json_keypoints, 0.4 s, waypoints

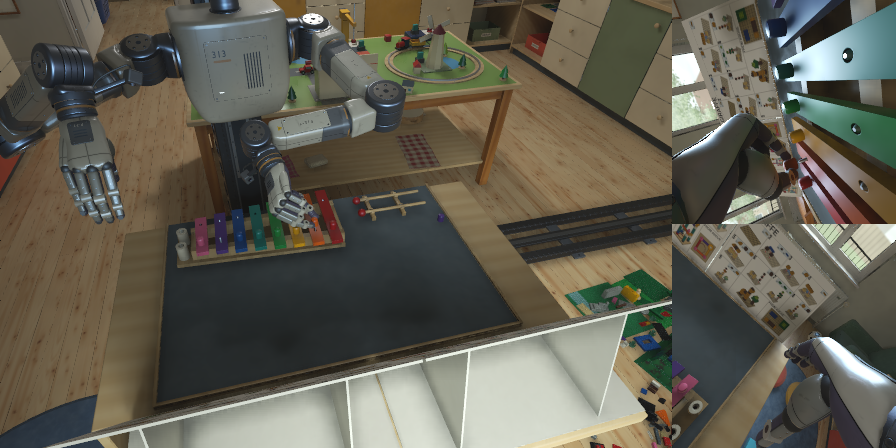R 536 -321 251, 0 0 -100, 100 0 0, 96, tips 15 -12 123, 21 106 124, 4 106 125, -13 107 122, -28 104 102. L 560 37 93, 48 69 -54, -80 60 7, 5, tips 16 -32 124, 16 -58 125, 7 -45 64, -10 -43 57, -22 -42 51. Base. Camera 1250 -183 720, -69 28 -66, 38 93 0
{"right": {"points": [535.6, -321.4, 371.4, 477.7, -321.4, 251.4, 593.7, -321.3, 251.5], "thumb": [15.0, -12.0, 123.1], "index": [21.1, 105.6, 124.2], "middle": [4.0, 106.3, 125.3], "ring": [-12.5, 106.7, 121.6], "little": [-28.1, 104.4, 102.2]}, "left": {"points": [503.5, -46.5, 157.8, 550.7, 44.1, 93.7, 570.2, 29.4, 92.0], "thumb": [15.8, -31.9, 124.1], "index": [15.9, -57.7, 125.1], "middle": [6.5, -45.0, 63.7], "ring": [-10.2, -43.0, 56.7], "little": [-21.8, -41.6, 51.2]}, "base": [0.0, 0.0, 0.000]}

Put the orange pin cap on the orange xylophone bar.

{"right": {"points": [535.6, -321.3, 371.5, 477.6, -321.4, 251.5, 593.6, -321.4, 251.5]}, "left": {"points": [502.0, -42.9, 154.0, 552.0, 43.5, 86.7, 567.7, 31.2, 85.6], "thumb": [16.0, -38.6, 122.2], "index": [16.8, -51.0, 123.0], "middle": [6.5, -45.1, 63.9], "ring": [-10.3, -43.1, 56.7], "little": [-21.1, -40.8, 51.9]}, "base": [0.0, 0.1, 0.000]}
